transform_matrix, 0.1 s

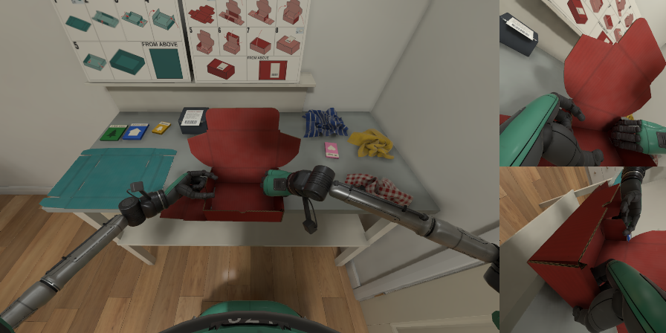R 471 -91 834, 56 -20 -81, 13 98 -15, 18, tips 13 32 124, 21 65 124, 4 65 125, -12 66 122, -27 68 110. L 455 118 872, -3 -98 -19, -100 4 -2, 34, tips 22 -12 125, 17 -80 125, 6 -43 67, -9 -40 60, -21 -40 54. Base. Head 0 45. Camera 107 0 1362, 66 0 -75, 0 -100 0
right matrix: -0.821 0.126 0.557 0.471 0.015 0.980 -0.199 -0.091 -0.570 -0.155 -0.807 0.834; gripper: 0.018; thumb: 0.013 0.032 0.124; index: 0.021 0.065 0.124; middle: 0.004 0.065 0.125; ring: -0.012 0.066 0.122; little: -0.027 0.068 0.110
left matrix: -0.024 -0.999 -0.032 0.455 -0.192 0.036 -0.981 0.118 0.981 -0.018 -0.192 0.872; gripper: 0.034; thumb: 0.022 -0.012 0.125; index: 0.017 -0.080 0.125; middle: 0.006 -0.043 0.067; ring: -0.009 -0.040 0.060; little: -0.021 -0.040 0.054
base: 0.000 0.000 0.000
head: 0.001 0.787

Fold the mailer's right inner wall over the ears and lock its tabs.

right matrix: -0.821 0.126 0.557 0.472 0.015 0.980 -0.199 -0.090 -0.571 -0.156 -0.806 0.834; gripper: 0.003; thumb: 0.013 0.035 0.123; index: 0.021 0.063 0.123; middle: 0.004 0.066 0.125
left matrix: -0.024 -0.999 -0.031 0.456 -0.191 0.035 -0.981 0.119 0.981 -0.017 -0.191 0.871; thumb: 0.020 -0.013 0.126; index: 0.015 -0.083 0.125; ring: -0.009 -0.040 0.059; little: -0.021 -0.040 0.055
